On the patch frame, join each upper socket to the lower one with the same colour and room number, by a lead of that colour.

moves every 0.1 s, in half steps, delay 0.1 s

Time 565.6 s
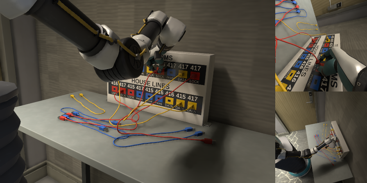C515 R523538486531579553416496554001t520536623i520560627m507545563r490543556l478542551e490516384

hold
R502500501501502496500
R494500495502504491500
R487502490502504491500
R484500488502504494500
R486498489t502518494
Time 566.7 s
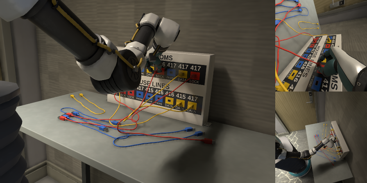C515 R521538484536577553418500557001t511534624i520556626m507545563r490543556l478542551e488522380

hold
hold
hold
Rt507520493
hold
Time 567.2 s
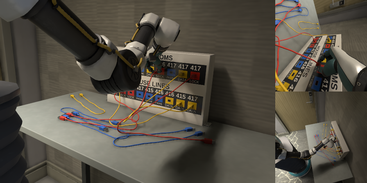C515 R521538484536577553418500557002t515533624i520556626m507545563r490543556l478542551e488522380

hold
hold
hold
R498494496503500502500
R499494494505500507500t506520493
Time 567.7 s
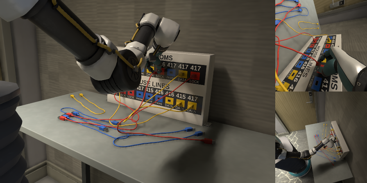C515 R521538484536577553418500557003t517533624i520556626m507545563r490543556l478542551e488522380

R502492494505500509500
R502492494507500511500
R501494496507500508500
R498494496505500507500
R498494496503500505500
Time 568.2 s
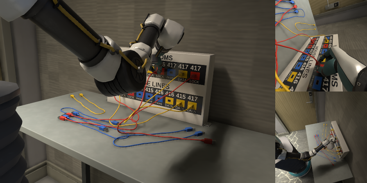C515 R521537483531577556418491557003t520532625i520556626m507545563r490543556l478542551e491523377

R498494496502500504500
hold
R498496499502500501500
hold
R497496498
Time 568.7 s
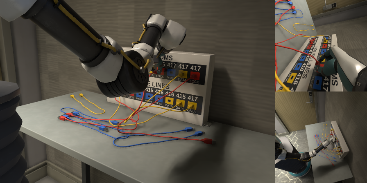C515 R521537483528576558418488557003t520532625i520556626m507545563r490543556l478542551e493523376

hold
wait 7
R496496505497500495500
R495494509493500489500
R491494511491500485500
R493494509491500485500
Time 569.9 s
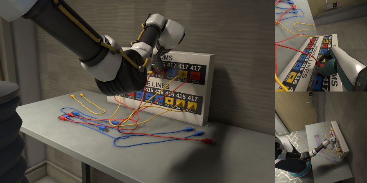C515 R521537484531577556418491557003t520532625i520556626m507545563r490543556l478542551e491522378

R495494506493500492500
R500494503
R503496502t503521492i500480491
R502496504
R501496506500500497500
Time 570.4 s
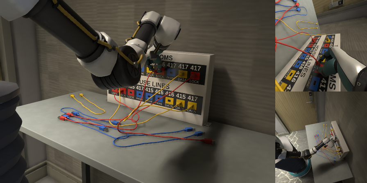C515 R521537486535577553418499557003t520532625i518556626m507545563r490543556l478542551e489520382

R499496504t499521493i503482493
R499496502
Rt497520493
Ri504480491
Rt496518493
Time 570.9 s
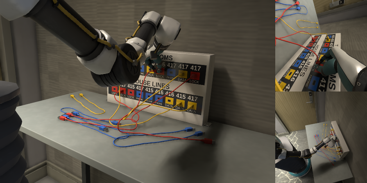C515 R522537487536577552418500557002t523534624i516558626m507545563r490543556l478542551e488519384

hold
hold
Ri500478490
hold
hold
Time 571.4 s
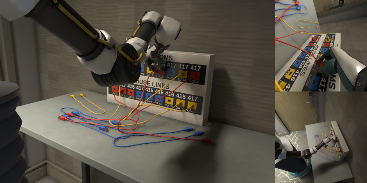C515 R522537487536577552418500557002t519533624i519557626m507545563r490543556l478542551e488519384

Ri504480492
hold
hold
Ri498479490
hold
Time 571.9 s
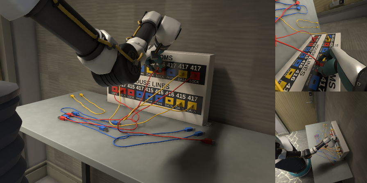C515 R523537486537577552418500557003t519533624i524556626m507545563r490543556l478542551e488519384

hold
Rt502520493i504481492
hold
hold
hold
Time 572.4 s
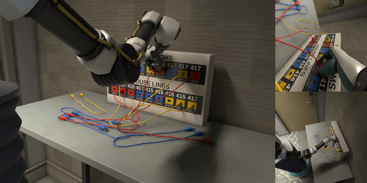C515 R522537487537577552418500557003t519532624i521556626m507545563r490543556l478542551e488519384

Rt500520493i497480491
hold
R500498503498498499500
R506500505497498495500
R509500507
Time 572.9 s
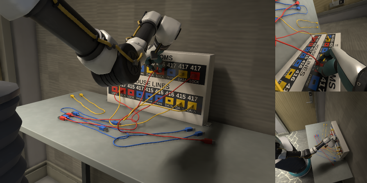C515 R522537487536577552418500557003t519533624i521556626m507545563r490543556l478542551e488519384

R511500509
R511498509
hold
hold
hold
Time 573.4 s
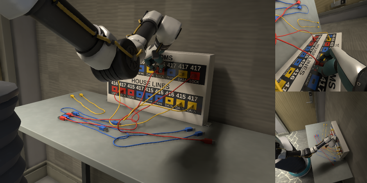C515 R523537488537577551417502556003t520533624i521557626m507545563r490543556l478542551e488517386

R504498501t500512497i498487495
R502498497t500502499i499498499
R497500490t500498500i501502500
R491502483t500496500i501503500
R484504475t500496500i501504500
